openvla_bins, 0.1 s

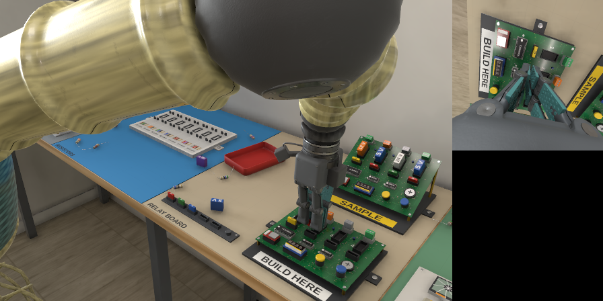R 169 130 801, 0 89 46, 69 -34 64, 4. Base. Camera 556, 0 -89 -46

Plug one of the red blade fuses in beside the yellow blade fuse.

128 129 128 128 126 127 0 128 128 128
